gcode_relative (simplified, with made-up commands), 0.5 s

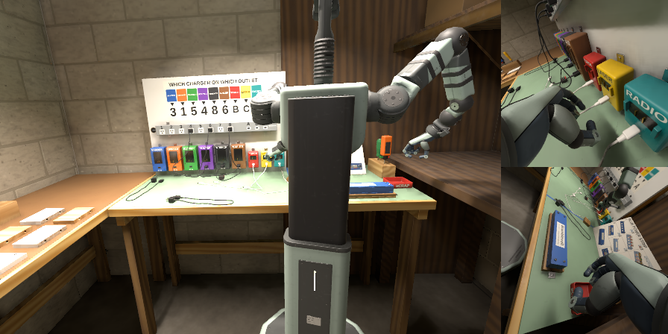R 333 -381 173, 0 0 -100, 42 91 0, 14, tips 14 21 90, 14 58 91, 5 37 62, -9 33 55. L 535 292 96, 47 12 -87, 27 -96 1, 14, tips 14 -20 90, 14 -58 92, 6 -37 63, -8 -34 55. Base. Camera -885 -40 447, 92 31 -25, 30 -95 -5

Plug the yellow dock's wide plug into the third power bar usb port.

T1 G91 G1 X0.1 Y0.5 Z0.2 A0.0 B0.0 C0.0 S14.2
T2 G91 G1 X-22.7 Y2.7 Z10.8 A0.2 B1.6 C-3.2 S16.9
T2 M100 (thumb) -0.1 2.1 -0.1
T2 M100 (index) 0.1 -1.7 0.1
